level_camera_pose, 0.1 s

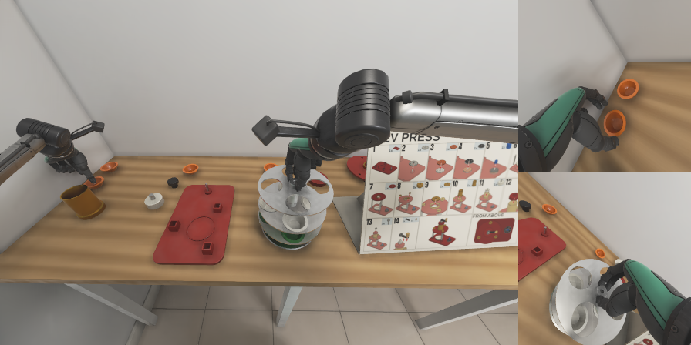R 84 264 286, 0 100 0, -11 0 99, 16, tips 15 32 124, 24 64 125, 6 62 125, -10 43 56, -22 42 51. L -587 384 450, -2 100 0, 81 2 -59, 65, tips 15 -7 124, 23 -86 125, 7 -87 125, -10 -40 66, -22 -39 59. Base. Head 0 32. Camera 438, 0 64 77, 100 0 0
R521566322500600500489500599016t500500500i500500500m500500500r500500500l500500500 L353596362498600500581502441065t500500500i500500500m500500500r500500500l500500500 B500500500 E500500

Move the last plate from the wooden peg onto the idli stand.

R521568321500600500489500599001t504528488i496481493m499488495 L353596362498600501581502441065m500499500r500500499l501500500
